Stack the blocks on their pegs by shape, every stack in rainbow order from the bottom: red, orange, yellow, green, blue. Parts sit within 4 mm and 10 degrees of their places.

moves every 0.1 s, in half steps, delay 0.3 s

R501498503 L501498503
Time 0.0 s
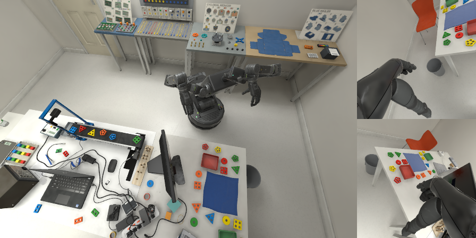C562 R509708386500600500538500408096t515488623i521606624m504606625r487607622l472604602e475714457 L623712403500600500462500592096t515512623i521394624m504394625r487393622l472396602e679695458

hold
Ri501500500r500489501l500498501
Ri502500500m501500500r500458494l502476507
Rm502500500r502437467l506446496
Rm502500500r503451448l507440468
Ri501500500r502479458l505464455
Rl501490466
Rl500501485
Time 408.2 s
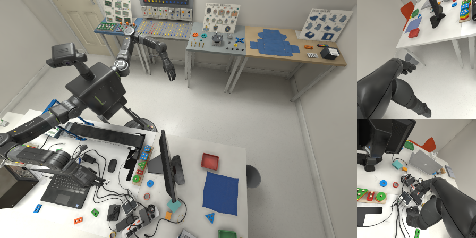C562 R380701271500600500577500436052t515513624i524580626m506581626r490540566l479539560e283648299 L469714472501600500452501588096t515512623i521394624m504394625r487393622l472396602e395663537

R471538502500506500500t500500501m500498500r500500501l500500501
R475532488502504501500t500504500r500501500l501500500e475570499
R477532487502504501500t500499500r500500501l500500501e477554504
R478530490499504502500
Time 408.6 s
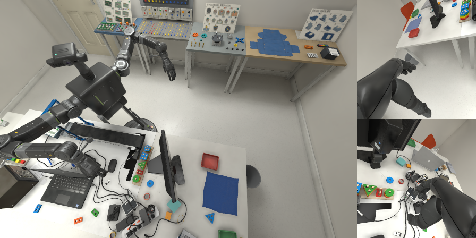C562 R374711280500600500573499432044t515518624i523577625m506577625r490540565l479539559e277660299 L469714472501600499452501588096t515512623i521394624m504394625r487393622l472396602e395663537

R470538484499506502500t500498500
R451556466499510502500
R436570450500514500500l500500499
R432574442500516500500
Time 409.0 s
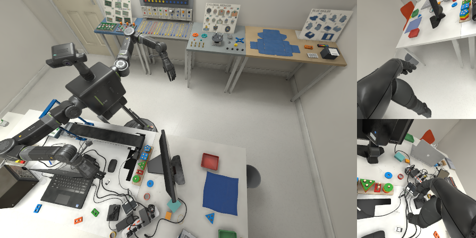C562 R370717278500600500571500430044t515518624i523576625m506577625r490540566l478539560e273662301 L469714472501600500452501588096t515512623i521394624m504394625r487393622l472396602e396663537

R435570439500516500500
R437568435500516500500
R439566434500516500500
R440564432499516502500
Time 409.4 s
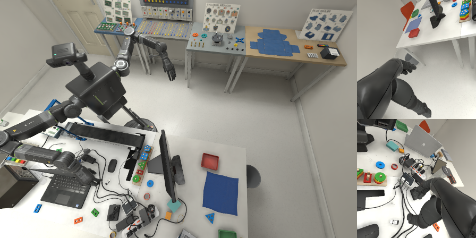C562 R356731268500600500564500423044t515517624i523576625m506577625r490540566l478539559e270654306 L469714472501600499452501588096t515512623i521394624m504394625r487393622l472396602e396663537

R441562430499516502500
R442560429500516500500
R442558427500516500500
R443558425499514502500
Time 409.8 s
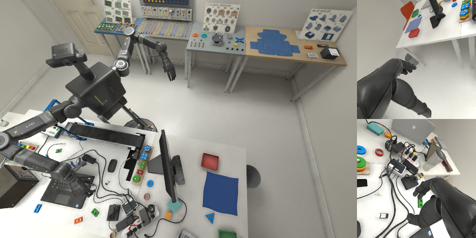C562 R343746254500600500554500416044t515517624i523576625m506577625r490540566l478539559e270657304 L469714472501600500452501588096t515512623i521394624m504394625r487393622l472396602e396663537

R446554422497514501500
R445554419498514499500
R445550419500514500500
R447548415499512502500
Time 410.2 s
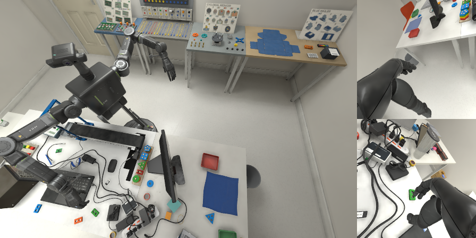C562 R330759238500600501545501411044t515517624i523576625m506577625r490540566l478539559e272666301 L469714472501600500452501588096t515512623i521394624m504394625r487393622l472396602e396663537

R449542414497512501500
R454534418497510501500
R464522431499506502500
R476512446500504500500
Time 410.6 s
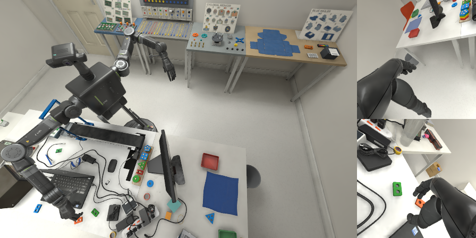C562 R317771218500600501535501406044t515517624i523576625m506577625r490540566l478539559e275682298 L469714472501600500452501588096t515512623i521394624m504394625r487393622l472396602e396663537

R488504465
R496500483
hold
hold
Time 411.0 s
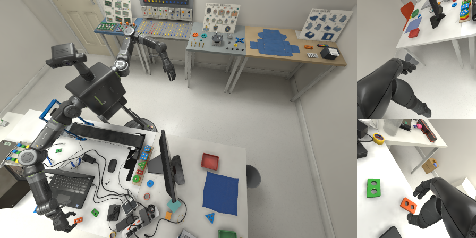C562 R311775207501600501532501405044t515517624i523576625m506577625r490540566l478539559e281695296 L469714472501600500452501588096t515512623i521394624m504394625r487393622l472396602e396663537

hold
hold
hold
R506500500
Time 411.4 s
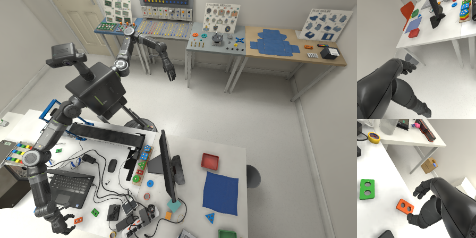C562 R310775206500600500532500405044t515517624i523576625m506577625r490540566l478539559e282695296 L469714472501600500452501588096t515512623i521394624m504394625r487393622l472396602e395663537

hold
hold
hold
R504512501500502500500
R504526501
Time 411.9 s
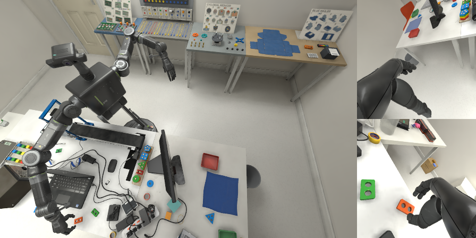C562 R311775206500600500532500405044t515517624i523576625m506577625r490540566l478539559e282695296 L469714472501600500452501588096t515512623i521394624m504394625r487393622l472396602e396663537

R504536501499502502500
R503534499
R504530501
R502520501
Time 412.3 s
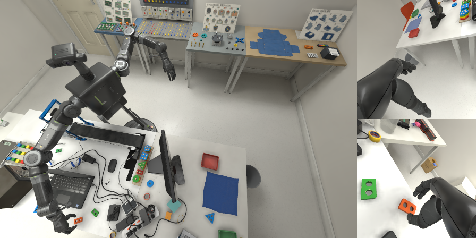C562 R311779206500600500531500405044t515517624i523576625m506577625r490540566l478539559e284699296 L469714472501600500452501588096t515512623i521394624m504394625r487393622l472396602e396663537

R501510498
R503506499
hold
hold
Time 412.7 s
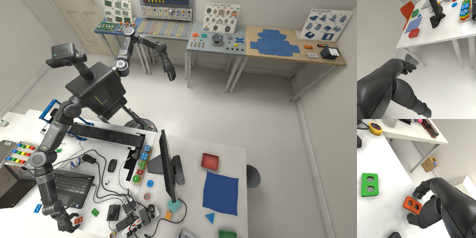C562 R311785206500600500530500405044t515517624i523576625m506577625r490540566l478539559e286703297 L469714472501600500452501588096t515512623i521394624m504394625r487393622l472396602e396663537

hold
Rt500506500i500495500m500495500
Rt500511500i500489500m500489500
Rt500512500i500488500m500488500
Rt500507500i500493500
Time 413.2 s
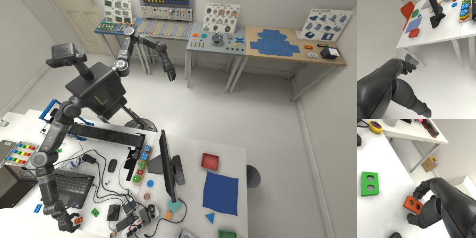C562 R311785206500600500530500405042t515518624i523575625m506576625r490540566l478539559e286703297 L469714472501600500452501588096t515512623i521394624m504394625r487393622l472396602e396663537

Rt500504499i500500499m500500499r500500499
Rt501511497i500498499m500498498r500500497l501501498
Rt502516495i499495498m500495497
Rt501513496i499493498r500500497l501501497
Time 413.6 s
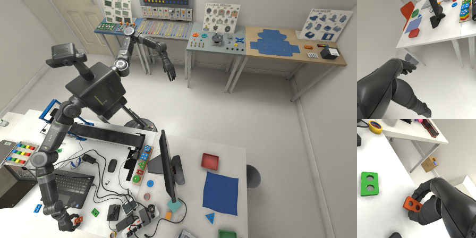C562 R311785206500600500530500405028t515524625i524567626m506568626r490540566l478539559e286703297 L469714472501600500452501588096t515512623i521394624m504394625r487393622l472396602e396663537

Rt501514496i499490497m500491497r500500497
Ri499490498r500500497l500500498
Ri499491498r500500497l500500498
Rr500500497l500500498
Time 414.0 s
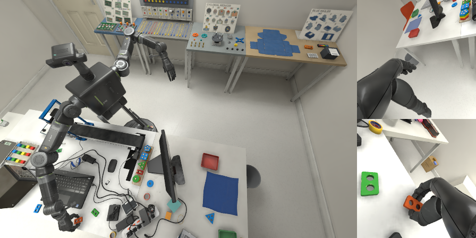C562 R311785206500600500530500405026t515527624i524568625m507568625r490540562l479540556e286703297 L469714472501600500452501588096t515512623i521394624m504394625r487393622l472396602e396663537

R502496501
R502482501t501515496i499492498m499493498r500501498l500501498
R504464501498498499500
R517442511499492497500
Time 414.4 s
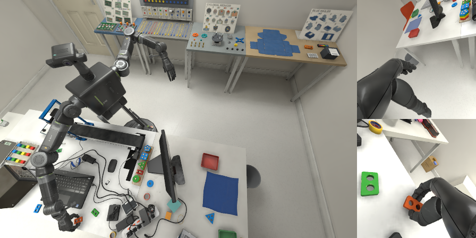C562 R311785206500600500530500405026t515526624i524567625m507568625r490540559l479540553e286703297 L469714472501600500452501588096t515512623i521394624m504394625r487393622l472396602e396663537

R535426526501484498500r499501498l500501498
R554430548502476501500
R569446565502470501500
R578458577502466501500r500502499
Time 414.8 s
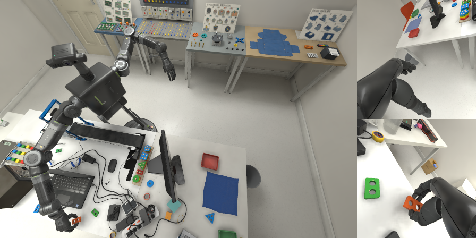C562 R316772210501600499538499408026t515526624i524567625m506568625r490541557l478542551e280693297 L469714472501600500452501588096t515512623i521394624m504394625r487393622l472396602e396663537

R577466579500464500500
R573472579501462498500
R569478578503460499500
R565480576502460501500
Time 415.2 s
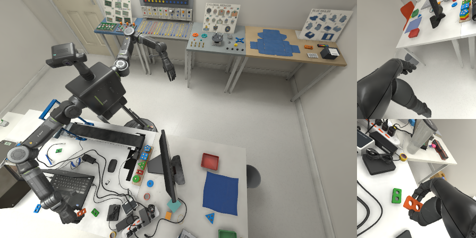C562 R329764224500600499557499418026t515526624i524567625m506568625r490543555l478542550e275678298 L469714472501600500452501588096t515512623i521394624m504394625r487393622l472396602e396663537

R564482574500460500500
R560484572501460498500
R557486571503462499500
R554486572502462501500
